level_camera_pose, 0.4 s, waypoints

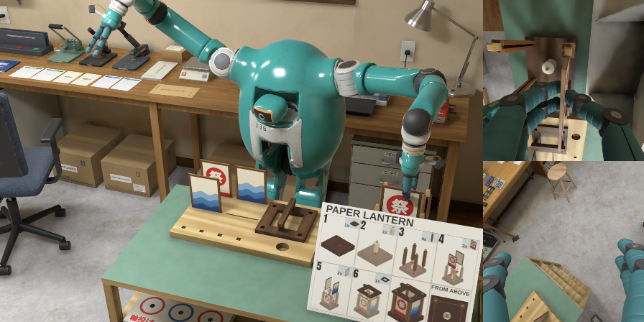R -499 696 1894, -51 75 -42, -33 28 90, 126, tips 0 -75 146, 12 74 147, -12 74 147. L 433 957 1415, 2 100 8, -38 8 -92, 0, tips 0 8 145, 12 -8 146, -12 -8 146. Base. Camera 1221, -1 51 86, 100 3 0
R375674724449575458467528590126t500500500i500500500m500500500 L608739604502600508462508408000t500500500i500500500m500500500 B500500500

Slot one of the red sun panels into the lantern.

L608755604503600508462509408000t500486493i500512495m500512495
